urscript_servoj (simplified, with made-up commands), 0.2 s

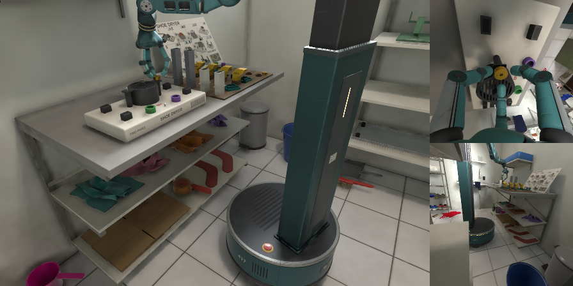R joints -52 31 61 -24 -79 -118, 389 369 937, -21 3 -98, -97 14 21, 39, tips 0 -27 152, 24 14 153, -24 14 152. Torso joints 840. Base. Camera -515 821 1199, 67 -54 -50, -64 -77 -2
servoj([-0.9097, 0.5460, 1.0687, -0.4249, -1.3780, -2.0544])
rq_move(188)
set_thumb([0.000, -0.027, 0.152])
set_index([0.024, 0.014, 0.153])
set_middle([-0.024, 0.014, 0.152])
set_torso([0.840])
set_base([0.000, 0.000, 0.0000])

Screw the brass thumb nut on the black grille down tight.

servoj([-0.8918, 0.5168, 1.1194, -0.2491, -1.2184, -2.5829])
rq_move(189)
set_middle([-0.023, 0.013, 0.152])
set_base([0.000, 0.000, 0.0003])
